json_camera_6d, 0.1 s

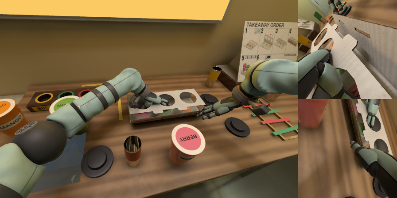R 258 89 433, 25 87 42, -69 -14 71, 26, tips 46 87 62, 23 121 81, 2 130 84. L 22 57 567, -5 72 69, -98 10 -18, 81, tips 13 25 95, 17 -101 97, 3 -105 95. Base. Head -17 31. Camera 432, 7 -72 -69
{"right": {"position": [0.258, 0.089, 0.433], "rotation": [-0.673, 0.474, -0.567, -0.694, -0.142, 0.705], "gripper": 0.026, "thumb": [0.046, 0.087, 0.062], "index": [0.023, 0.121, 0.081], "middle": [0.002, 0.130, 0.084]}, "left": {"position": [0.022, 0.057, 0.567], "rotation": [0.200, 0.685, -0.701, -0.978, 0.102, -0.180], "gripper": 0.081, "thumb": [0.013, 0.025, 0.095], "index": [0.017, -0.101, 0.097], "middle": [0.003, -0.105, 0.095]}, "base": [0.000, 0.000, 0.000], "head": [-0.301, 0.539]}

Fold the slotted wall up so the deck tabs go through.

{"right": {"position": [0.258, 0.078, 0.441], "rotation": [-0.664, 0.485, -0.570, -0.702, -0.142, 0.697], "gripper": 0.027, "thumb": [0.046, 0.087, 0.063], "index": [0.023, 0.121, 0.081], "middle": [0.001, 0.133, 0.080]}, "left": {"position": [0.022, 0.061, 0.571], "rotation": [0.196, 0.684, -0.703, -0.979, 0.096, -0.180], "gripper": 0.081, "thumb": [0.013, 0.021, 0.097], "index": [0.018, -0.098, 0.098], "middle": [0.004, -0.103, 0.096]}, "base": [0.000, 0.000, 0.000], "head": [-0.301, 0.539]}
